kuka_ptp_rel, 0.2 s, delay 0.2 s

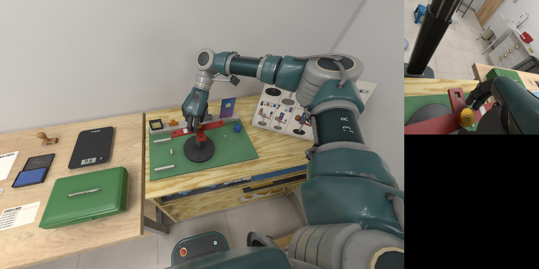R joints 94 36 -103 80 134 -87 -102, 500 -90 190, -2 3 -100, -77 63 4, 38, tips 15 20 124, 24 73 125, 6 73 125, -10 40 66, -21 39 59. Torso joints 801. Base. Head -13 53. Camera 127 -21 634, 58 -13 -80, -22 -97 0

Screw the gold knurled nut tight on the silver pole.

PTP_REL {A1 1.16, A2 -5.42, A3 -2.23, A4 -0.42, A5 -6.83, A6 -7.66, A7 -18.12}
GRIP(38.1)
SET_torso({t1 1.4})
